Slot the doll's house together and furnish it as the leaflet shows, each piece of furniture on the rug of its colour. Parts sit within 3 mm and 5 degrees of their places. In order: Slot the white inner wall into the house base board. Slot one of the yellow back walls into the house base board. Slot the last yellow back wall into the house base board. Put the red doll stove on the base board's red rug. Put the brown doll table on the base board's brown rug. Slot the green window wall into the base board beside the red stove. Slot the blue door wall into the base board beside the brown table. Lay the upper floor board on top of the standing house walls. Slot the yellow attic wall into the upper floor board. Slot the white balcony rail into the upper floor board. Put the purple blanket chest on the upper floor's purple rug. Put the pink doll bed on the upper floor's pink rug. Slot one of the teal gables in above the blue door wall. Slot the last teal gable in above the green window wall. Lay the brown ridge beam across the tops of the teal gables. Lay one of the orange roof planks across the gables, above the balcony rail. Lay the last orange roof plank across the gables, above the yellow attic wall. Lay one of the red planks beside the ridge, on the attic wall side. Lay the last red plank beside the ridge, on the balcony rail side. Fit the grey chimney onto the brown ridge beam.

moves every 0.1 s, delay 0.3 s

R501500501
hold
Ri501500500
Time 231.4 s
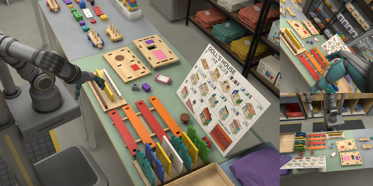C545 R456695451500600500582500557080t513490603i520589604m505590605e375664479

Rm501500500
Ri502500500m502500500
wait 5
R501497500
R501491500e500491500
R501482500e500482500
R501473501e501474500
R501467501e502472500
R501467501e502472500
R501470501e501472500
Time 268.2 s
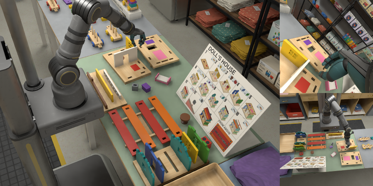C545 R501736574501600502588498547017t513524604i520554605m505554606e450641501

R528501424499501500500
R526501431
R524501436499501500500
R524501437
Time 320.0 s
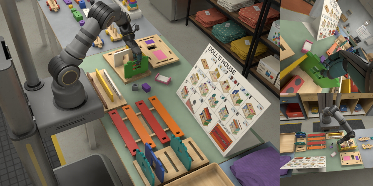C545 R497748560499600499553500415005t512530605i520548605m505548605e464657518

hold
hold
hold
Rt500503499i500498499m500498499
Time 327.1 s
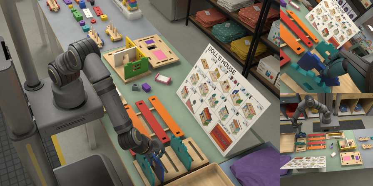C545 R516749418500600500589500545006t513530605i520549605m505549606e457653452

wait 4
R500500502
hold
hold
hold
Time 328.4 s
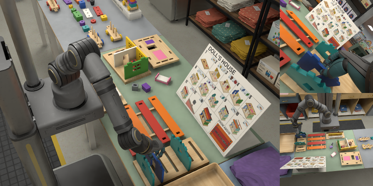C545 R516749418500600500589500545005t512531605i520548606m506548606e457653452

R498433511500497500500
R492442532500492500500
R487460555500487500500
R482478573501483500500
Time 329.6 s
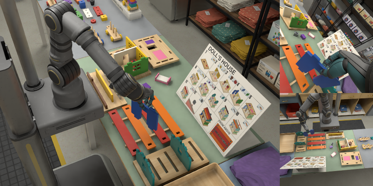C545 R505719463500600500567500574005t512531605i520548606m506548606e432635483

R478496585501479501500
R479496585501479500500
R479496585501479500500e481504510
R479496585501479500500
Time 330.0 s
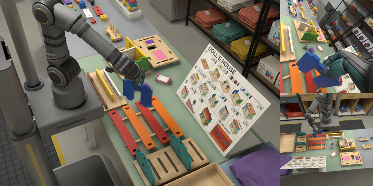C545 R498717490500600500549500587005t512531605i520548606m506548606e421635490

R478495586501479500500m499496498
R478495586501479500500
R478495586501479500500
R479495586501479501500
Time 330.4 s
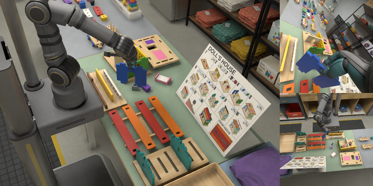C545 R491716517500600500527500596005t512531605i520548606m506548606e416636492

R479495586501479500500
R479495586501479500500
R478495587501479500500
R478494587502480500500
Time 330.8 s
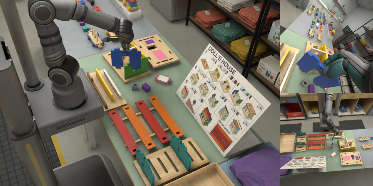C545 R484714544500600499504501600005t512531605i520548606m505548606e421635491

R478494587502480500500
R478493587502480500500
R478494587502480501500
R479498587502480501500
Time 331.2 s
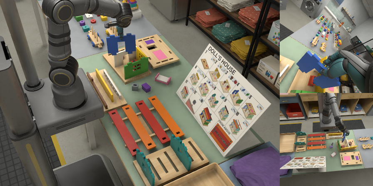C545 R477713571500600499481501598005t512531605i520548606m505548606e440636493

R480506583502481500500
R485530564501485500500
R490554541
R495570520501495500500
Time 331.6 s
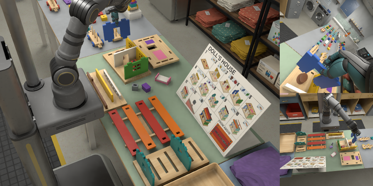C545 R470711599500600500459500591005t512531605i520548606m505548606e457647508

R498573508
R500563503
R500548500
R500529499t500507498
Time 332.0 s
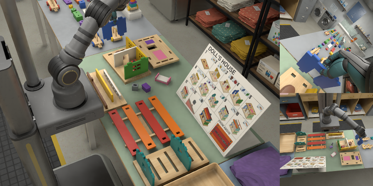C545 R467724612500600500450500587005t512531605i520548606m505548606e463656518

R500514499
hold
hold
hold
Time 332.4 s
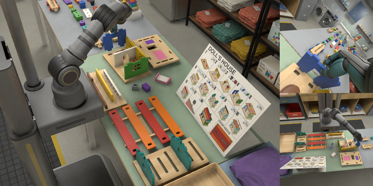C545 R466742613500600500449500586005t512530605i520548606m505548606e467663522

hold
hold
hold
R501499498
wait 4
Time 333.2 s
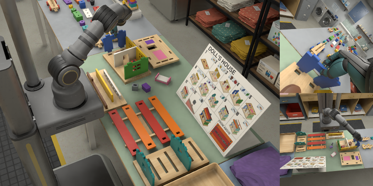C545 R466743613500600501449500586005t512530605i520548606m505548606e467664522

R502501496500500501500
R504503493501500503500
R505504491
R505504491501500504500
R503503494
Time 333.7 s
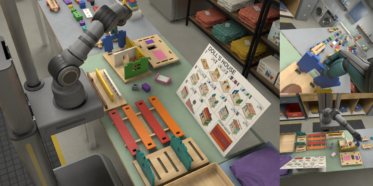C545 R467744612499600501449499586005t512530605i520548606m505548606e468664521

hold
hold
hold
hold
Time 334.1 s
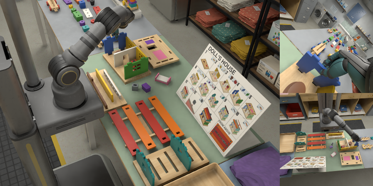C545 R468745610496600502449497586005t512530605i520548606m505548606e470665520

hold
R501500499501500500500
R501503499
R501504499
R500504499
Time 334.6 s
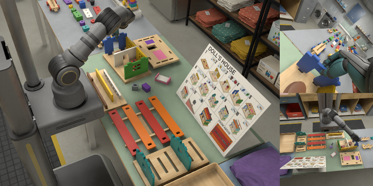C545 R468745610496600502449497586005t512530605i520548606m505548606e470665519

hold
hold
R501499499
hold
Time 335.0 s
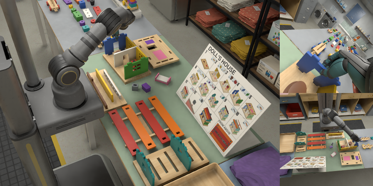C545 R468746610496600502449496586005t512530605i520548606m505548606e471665519

hold
R501500499
R500502499
R500503499
R500504500
R501505500
